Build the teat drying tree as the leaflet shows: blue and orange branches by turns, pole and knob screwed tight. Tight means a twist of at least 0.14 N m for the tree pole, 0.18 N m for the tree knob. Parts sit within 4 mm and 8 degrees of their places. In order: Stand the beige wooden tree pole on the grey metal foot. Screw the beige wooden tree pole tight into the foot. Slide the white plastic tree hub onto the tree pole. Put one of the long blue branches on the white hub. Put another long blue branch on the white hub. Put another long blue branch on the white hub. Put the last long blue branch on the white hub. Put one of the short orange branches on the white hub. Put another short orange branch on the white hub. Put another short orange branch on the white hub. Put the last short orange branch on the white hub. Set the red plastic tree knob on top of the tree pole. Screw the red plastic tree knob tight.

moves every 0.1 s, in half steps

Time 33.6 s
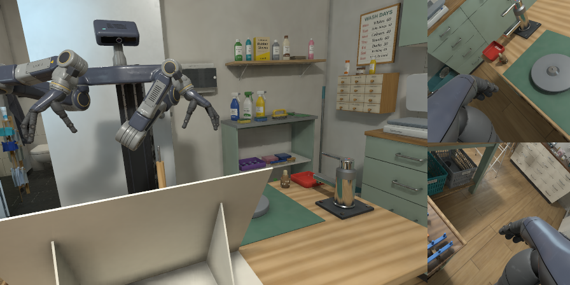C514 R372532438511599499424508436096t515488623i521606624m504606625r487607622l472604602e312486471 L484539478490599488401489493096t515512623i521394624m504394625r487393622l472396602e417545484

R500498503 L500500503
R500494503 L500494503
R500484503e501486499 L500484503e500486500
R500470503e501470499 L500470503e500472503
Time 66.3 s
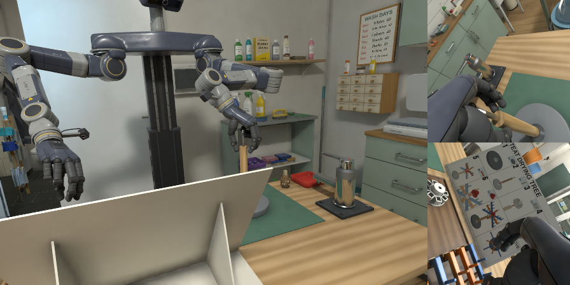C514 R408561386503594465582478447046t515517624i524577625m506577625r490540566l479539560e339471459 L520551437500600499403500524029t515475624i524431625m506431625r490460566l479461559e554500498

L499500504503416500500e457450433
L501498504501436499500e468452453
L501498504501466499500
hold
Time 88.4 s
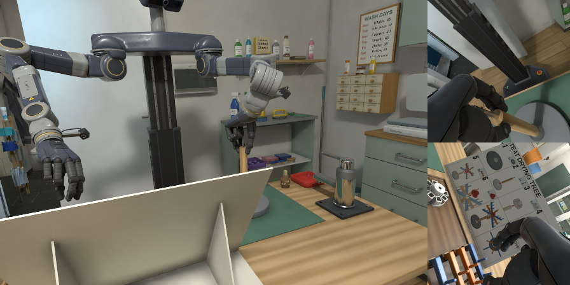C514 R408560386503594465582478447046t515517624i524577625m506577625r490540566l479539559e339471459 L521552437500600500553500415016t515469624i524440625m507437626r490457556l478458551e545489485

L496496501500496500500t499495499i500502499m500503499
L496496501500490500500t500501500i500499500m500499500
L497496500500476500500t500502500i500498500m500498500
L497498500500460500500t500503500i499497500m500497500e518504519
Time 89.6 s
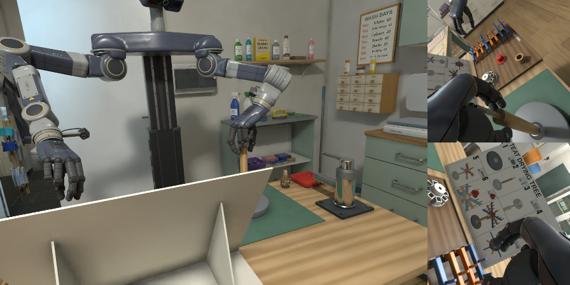C514 R408561386503594465582477447046t515517624i524577625m506577625r490540566l479539559e339471459 L520552437501600500590499545029t515475624i523431626m507431625r490460565l479461558e566497519

L500498503499410501500r500500501l500500501
L500498503500422500500e515456530
L500500503500428500500e510438507
L499500501500434500500
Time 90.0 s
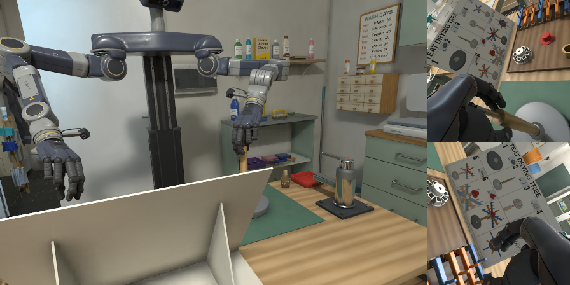C514 R408560386503594465582477447046t515517624i524577625m506577625r490540566l479539559e339471459 L520552437500600500547499588029t515475624i523431626m507431625r490460566l479461559e569487527

L497500503500436500500
L497500503500434500500
L500498503500426500500
L501498501500418500500
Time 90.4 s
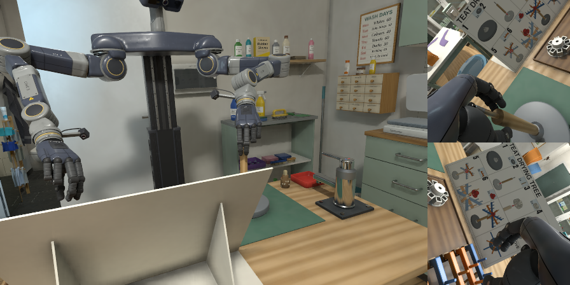C514 R408561386503594465582478447046t515517624i524577625m506577625r490540566l479539560e339471459 L520552437500600501498499600029t515475624i523431626m507431625r490460566l479461559e569487524

L503498500499410499500
L501498499499402499500e464536418
L500500500501398499500
L501500501501396499500e443530405
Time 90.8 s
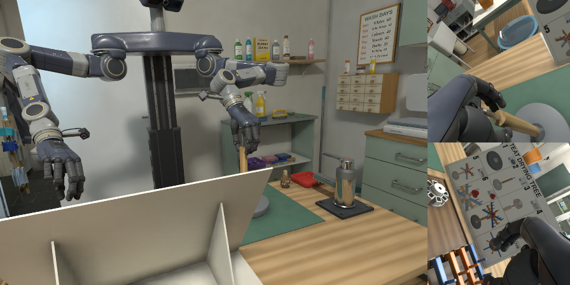C514 R408560386503594465582478447046t515517624i524577625m506577625r490540566l479539560e339471459 L520552437499600499433500575029t515475624i523431626m507431625r490460566l479461559e562495509

L500500503501396499500e439526412
L500500506503396500500e439496414
L498502507504406499500e449464424
L501500504504424499500e458450440
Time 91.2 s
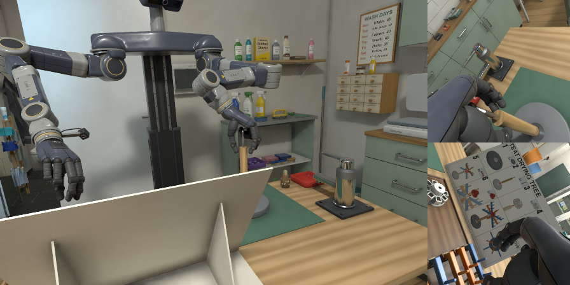C514 R408561386503594465582478447046t515517624i524577625m506577625r490540566l479539560e339471459 L520552437500600499400500509029t515475624i523431626m507431625r490460566l479461559e550494492

L500498503503450500500e472462463
L500496503500476500500
hold
L503500506
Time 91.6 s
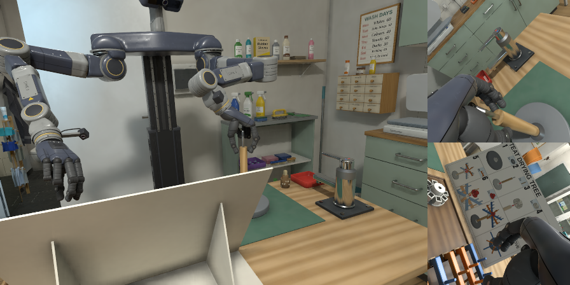C514 R408561386503594465582477447046t515517624i524577625m506577625r490540566l479539560e339471459 L520552437500600500401500485029t515475624i523431626m507431625r490460566l479461559e547490487

hold
Lt500495500i500506500m500505500
hold
Lt500495500i500506500m500505500
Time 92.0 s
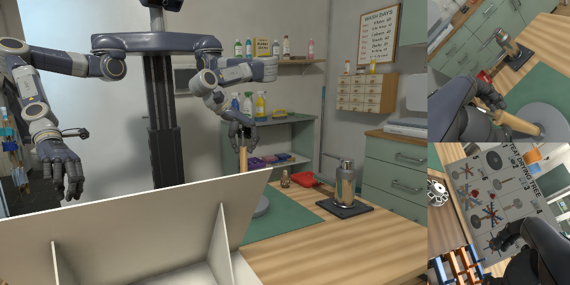C514 R408561386503594465582477447046t515517624i524577625m506577625r490540566l479539560e339471459 L520552437500600500401500486022t515472624i523435626m507435625r490460566l479461559e547490487

Lt499500500i500506500m500505500
Lt500501500i500506500m500505500
Lt500498499i500502499m500501499
Lt501490498i500503499m499502499r500500499l500499499
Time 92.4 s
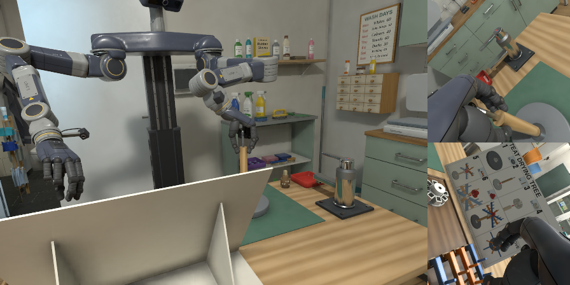C514 R408560386503594465582477447046t515517624i524577625m506577625r490540566l479539560e339471459 L520552437500600500401500486019t515473625i524439626m507438626r490460566l479461559e547490487

Lt501484496i499505498m499504498r500500497l501500498
Lt501482495i499507497m499506497l501500497
Lt501484495i498508497r500500497l501500497
L503498503500508500500t502484495i498509497m500507497r500500497e503484500
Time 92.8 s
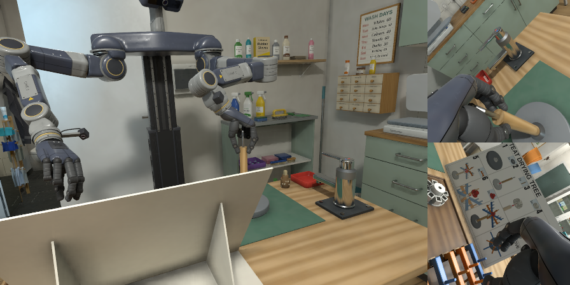C514 R408561386503594465582477447046t515517624i524577625m506577625r490540566l479539560e339471459 L520552437500600500401500486017t515470624i524438625m506438625r490460563l479461556e547490487

L503498503500522500500r500500497l500500498e510466504
L504498504500546500500r500500497l500500498e522460517
L503500503500576500500t501484495r500500497l500499498
L503500503499596501500
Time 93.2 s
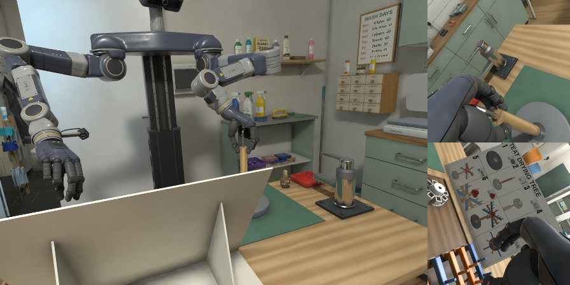C514 R408561386503594465582477447046t515517624i524577625m506577625r490540566l479539560e339471459 L520552437500600500402500521016t516470624i523438625m506439625r490460559l479461554e551483491

L503500503499604501500t500484495m500506498r500499498l500499498
L503500503500604500500e558472583
L501500504500604500500
L501500504499604501500t499484495i499510497r499499499l500499499e540466587
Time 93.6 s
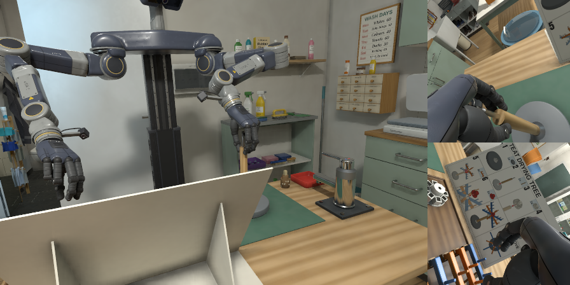C514 R408560386503594465582477447046t515517624i524577625m506577625r490540566l479539560e339471459 L520552437500600501445499583016t516470624i523438626m506439625r490459558l479460552e563477508

L501500504500600503500
L501500504500588503500e512454550
L501500504499570501500r500499499
L501500504499554501500
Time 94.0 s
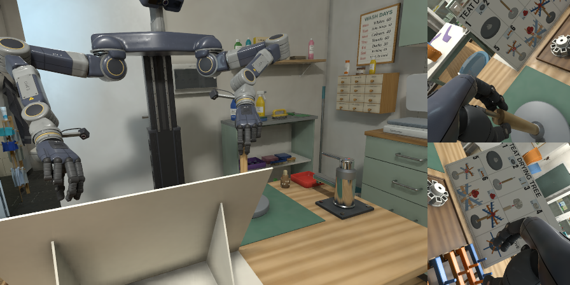C514 R408561386503594465582477447046t515517624i524577625m506577625r490540566l479539560e339471459 L520552437500600501507499600016t516469624i524438626m506438625r490458557l478459551e567467519

L501500504499548501500e500484508
L501500504499548501500
L501500501499548501500e513550516
L501498501500550500500
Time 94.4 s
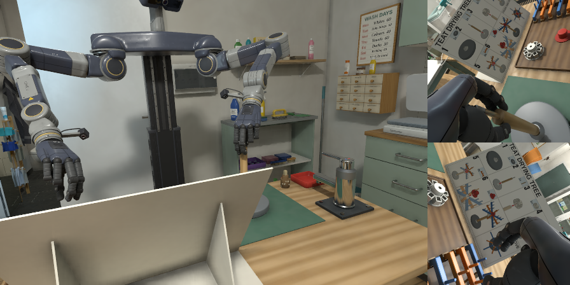C514 R408561386503594465582477447046t515517624i524577625m506577625r490540566l479539559e339471459 L520552437501600500542500591016t515469624i524438626m506438625r490458556l478459551e568469522

L501498504501552501500
L500498503500556503500
L500498503499570501500e495566483
L500498503500586500500
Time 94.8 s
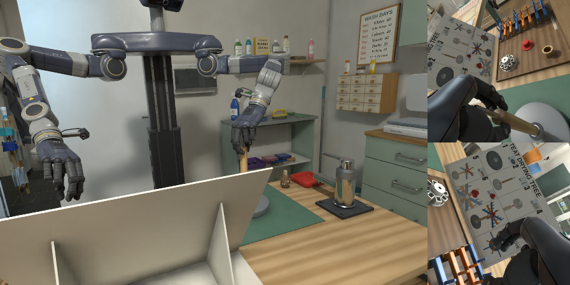C514 R408561386503594465582478447046t515517624i524577625m506577625r490540566l479539560e339471459 L520552437500600500577500564016t515469624i524438626m506438625r490458556l478459551e569485522

L500498503500596500500e473540429
L500498503499602501500
L500498503499604501500e453506403
L500498503500604500500
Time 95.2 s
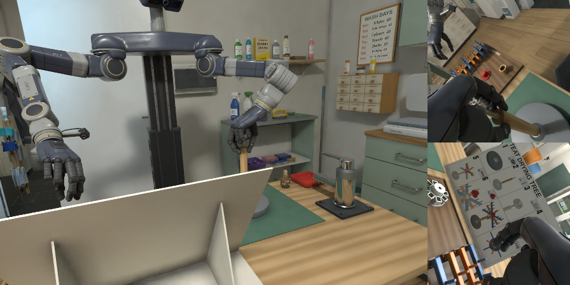C514 R408561386503594465582478447046t515517624i524577625m506577625r490540566l479539560e339471459 L520552437499600500600501495016t515469624i524438626m506438625r490458556l478459551e561490506

L500498503499604499500e436486400
L500498503499604499500
L500496503500592497500
L501496504501572499500e447486446
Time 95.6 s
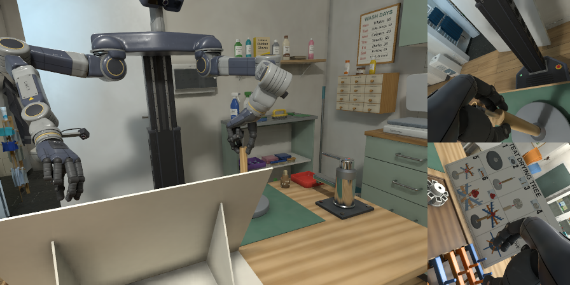C514 R408561386503594465582478447046t515517624i524577625m506577625r490540566l479539560e339471459 L520552437499600500570500428016t515469624i524438626m506438625r490458556l478459551e548488488

L501498504500546500500
hold
hold
hold
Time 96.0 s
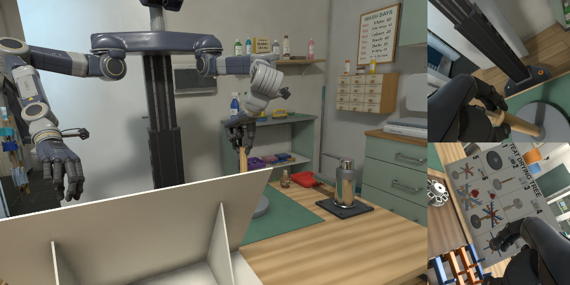C514 R408561386503594465582477447046t515517624i524577625m506577625r490540566l479539560e339471459 L520552437499600500554501416016t515469624i524439626m506438625r490458556l478459551e545487485

hold
hold
L501496504
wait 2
L500496506
Le497512497
Le497518500
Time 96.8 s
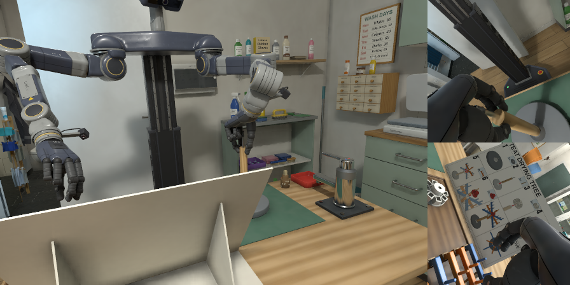C514 R408561386503594465582478447046t515517624i524577625m506577625r490540566l479539560e339471459 L520552437499600500554500416016t515470624i524439626m506438625r490458556l478459551e545488485

L501496504t500487496i498509497e496520499
L501496504499498499500t500495499i499504499m500503499
L501496504499492499500t500501500i500499500m500499500
L501496504500478500500t500502500i500498500m500498500
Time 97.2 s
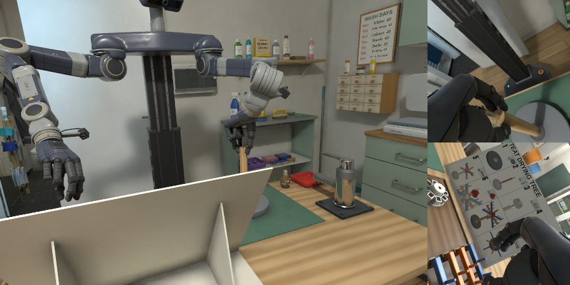C514 R408560386503594465582477447046t515517624i524577625m506577625r490540566l479539560e339471459 L520552437500600500556500417018t515471624i524438626m506437625r490458556l478459551e546490486

L501498504500462500500t500502500i500497500m500497500e518502516
L501500504500436500500t500503500i500496500m500496500
L501500504500408500500t500504500i500494500m500495500r500501502l500501501e554518564
L501500504500394500500t500502500r500502506l501502505
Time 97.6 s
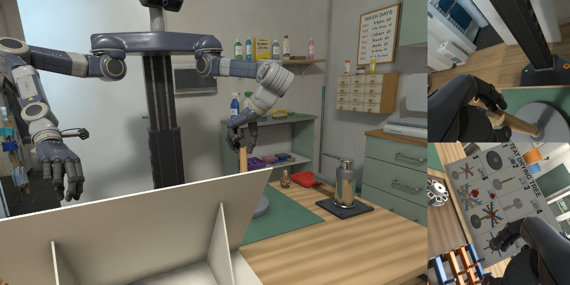C514 R408561386503594465582477447046t515517624i524577625m506577625r490540566l479539560e339471459 L520552437501600500588500452026t514474624i524434626m506433625r490458557l478459551e554493495

L501498504500390500500
L500498503499390501500l500501503
L499498501499390501500r500500502l500500502e540516598
L497498503499396501500r500500502
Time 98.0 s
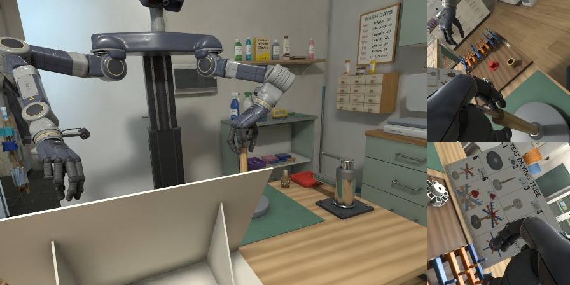C514 R408560386503594465582477447046t515517624i524577625m506577625r490540566l479539560e339471459 L521552437500600501595499532029t514475624i524431626m506431625r490460562l478461556e565497516

L497498503500404500500r500500502l500500502e525484568
L499500501500414500500r500500502
L500500503499424499500r500500502l500500502
L500500503499432499500r500500502e510446510
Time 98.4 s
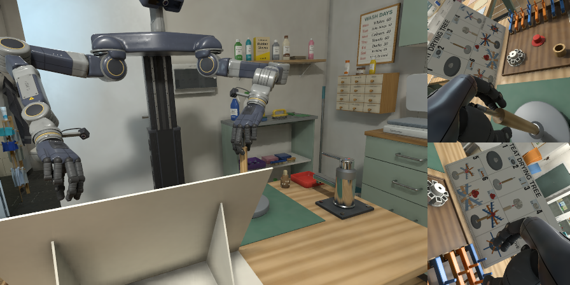C514 R408560386503594465582477447046t515517624i524577625m506577625r490540566l479539559e339471459 L521552437501600501555499583029t514475624i524431626m506431625r490460565l478461558e569492528

L499500501500434500500l501500501
L497500503499434501500
L497498503499434501500
L500498503500434500500e493518476
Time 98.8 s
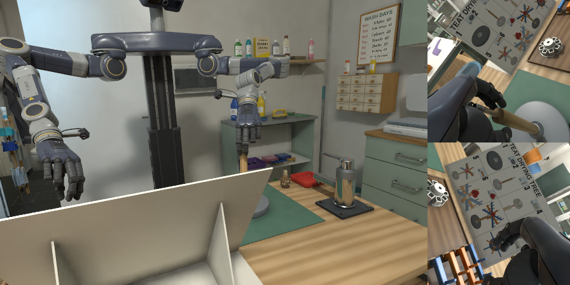C514 R408561386503594465582478447046t515517624i524577625m506577625r490540566l479539560e339471459 L520552438500600501510499600029t514475624i524431626m506431625r490460566l479461559e569487526

L503498500500422500500
L501498499500406500500e474540433
L500498500501396499500e462536409
L500500500500390497500
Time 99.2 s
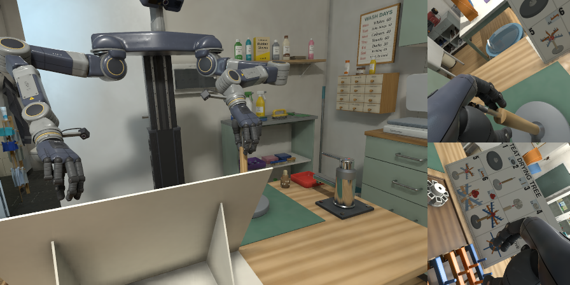C514 R408560386503594465582478447046t515517624i524577625m506577625r490540566l479539560e339471459 L521552437499600500446499584029t514475624i524431626m506431625r490460566l479461559e564494514

L500500500500388497500e439534400
L500500503501390499500e436514406
L500500506503404500500e443486419
L500500506503422500500e457462436
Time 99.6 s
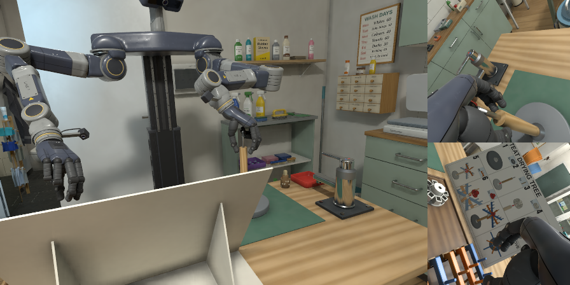C514 R408561386503594465582478447046t515517624i524577625m506577625r490540566l479539560e339471459 L520552437499600499402499521029t514475624i524431626m506431625r490460566l479461559e552497495

L501498504501450499500e474462459
L500498503501480499500
hold
hold
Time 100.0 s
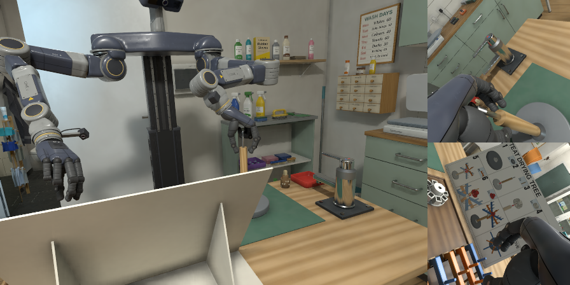C514 R408560386503594465582477447046t515517624i524577625m506577625r490540566l479539560e339471459 L520552437500600500400500498029t514475624i524431626m506431625r490460566l479461559e549493490

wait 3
L501500501
hold
hold
Lt501499500i500502500m500501500
Lt501495500i500506500m500505500
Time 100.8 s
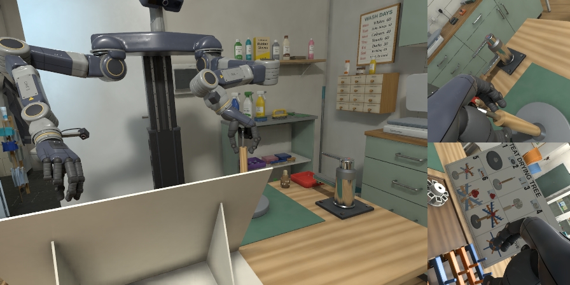C514 R408561386503594465582477447046t515517624i524577625m506577625r490540566l479539560e339471459 L520552437500600500400500499029t515475624i524431626m506431625r490460566l479461559e549493490

hold
Lt500495500i500506500m500505500
Lt500501500i500506500m500505500
Li500506500m500505500
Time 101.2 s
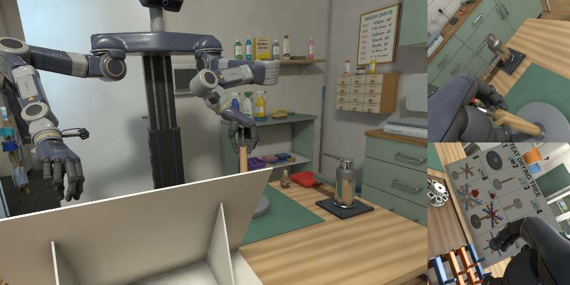C514 R408561386503594465582477447046t515517624i524577625m506577625r490540566l479539560e339471459 L520552437500600500400500499020t515472625i524438626m506437626r490460566l479461559e549493489

Li499501500m500505500
Lt500496499i499503499m500501499
Lt501483496i498508497m500505497r500500498l500500499
Lt503473491i498513495m500509495r500500497l500500497
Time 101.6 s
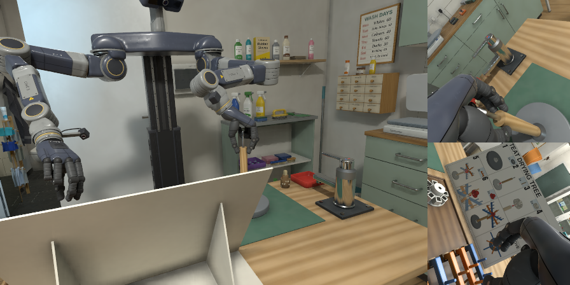C514 R408561386503594465582478447046t515517624i524577625m506577625r490540566l479539560e339471459 L520552437500600500400500499018t515472624i524440626m506440625r490460566l479461559e549493490

Lt502476493
L500500503500508500500m500510496r500500497l501499497e503488500
L500500503500522500500m499510496r500500497e510470504
L501500501499548501500l501499498e525460520
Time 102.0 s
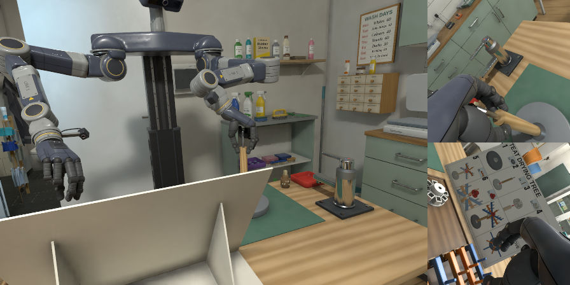C514 R408560386503594465582477447046t515517624i524577625m506577625r490540566l479539560e339471459 L520552437500600500400500506016t515471624i524440626m506440625r490460562l479460555e550490490

L501500501499578501500r500500497l500500498
L500500503500594500500
L500500503500600500500t503476491i498514495m500510495r500499497l500500498
L500500503500602503500t503474490i497515494m500512494l500499498
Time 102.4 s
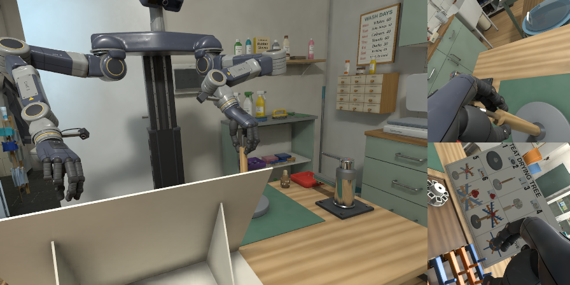C514 R408561386503594465582477447046t515517624i524577625m506577625r490540566l479539560e339471459 L520552437500600500425500566016t515471624i524440626m506440625r490460559l479460553e560483502

L500500503500602503500t504471489i497517494m500513494r500499498e546472587
L499500504499596501500t504470488m499514494l500499499
L499500504499590501500i496517493r499499499l500499499e520460561
L499502504500582503500m499514493
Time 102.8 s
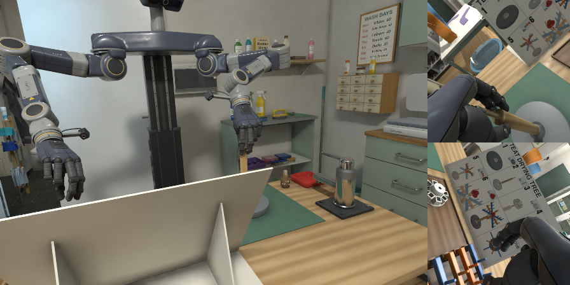C514 R408561386503594465582478447046t515517624i524577625m506577625r490540566l479539560e339471459 L520552437500600501489499599014t515469624i525440626m505440625r490459557l478458551e568476519

L499500504500566503500e501456518
L501500504500552503500t503471488i497519492r500499499
L500500503499548501500
L500500503500550500500e503518503
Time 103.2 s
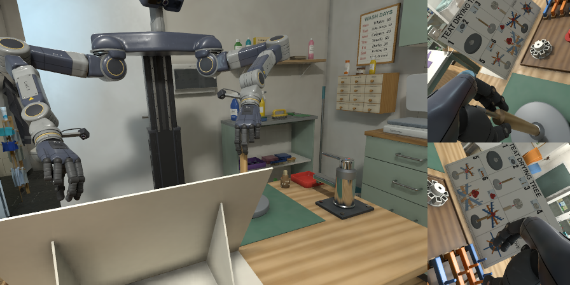C514 R408561386503594465582478447046t515517624i524577625m506577625r490540566l479539560e339471459 L520552437500600500533500595014t516469624i525440626m505440625r490457556l478458551e568469522

L500500503501552501500e507542507
L500498503501554501500t501479493i496513496m501510496r500499499
L500498503499558501500t500480493
L500498503499568501500i496513495e495568483
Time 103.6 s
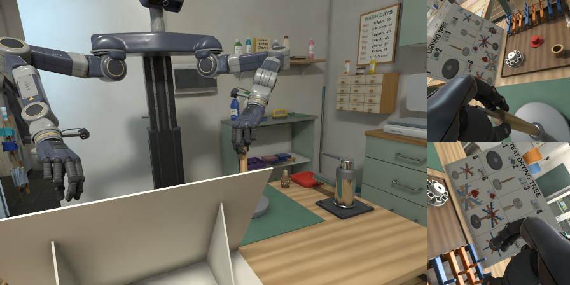C514 R408560386503594465582478447046t515517624i524577625m506577625r490540566l479539560e339471459 L520552437500600500567500574015t516470624i525440626m505440625r490457556l478458551e569481523

L500498503500586500500
L500498503499598499500e473538429
L500498503497602500500t501478492i496514495m500511495
L500498503500602500500t501479493m500510495e453504403
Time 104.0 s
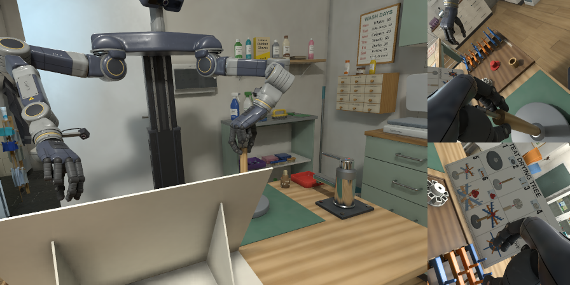C514 R408561386503594465582478447046t515517624i524577625m506577625r490540566l479539559e339471459 L520553437500600500599500514015t515470624i525440626m506440625r490457555l478458551e564490511

L501498504500602500500t501476491i496515494m500511494
L500498503499596499500t501474490i497517493m500513494e442488409
L501498501499588499500t502471488i497519492m500514493
L503498503500576497500t501471488
